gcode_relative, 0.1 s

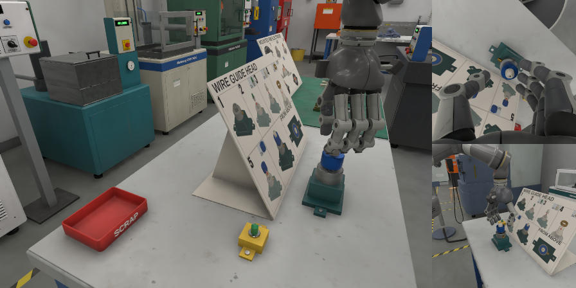R 250 -348 999, 0 0 -100, 29 96 0, 57, tips 0 -41 176, 30 39 178, 0 39 178, -30 39 178. Base. Camera 671 30 1236, -33 -83 -46, -93 37 0

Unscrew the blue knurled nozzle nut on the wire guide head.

G91 G1 X0.0 Y0.0 Z0.0 A0.0 B0.0 C0.0 S58.2
